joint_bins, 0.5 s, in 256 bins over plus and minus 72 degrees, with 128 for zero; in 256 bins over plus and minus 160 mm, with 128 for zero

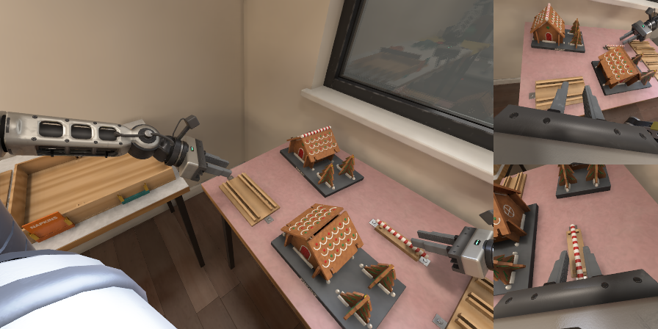R joints 68 40 -105 52 -20 43 -99, 575 -216 58, 30 71 -64, 92 -39 0, 28. L joints 78 89 -106 114 -48 18 -63, 430 300 184, 58 -58 -57, -70 -71 1, 28. Torso joints 469. Base. Camera 112 42 568, 63 38 -68, 51 -86 0

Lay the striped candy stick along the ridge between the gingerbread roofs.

123 119 130 118 129 128 126 65 128 128 128 128 128 128 128 65 128 128 128 128
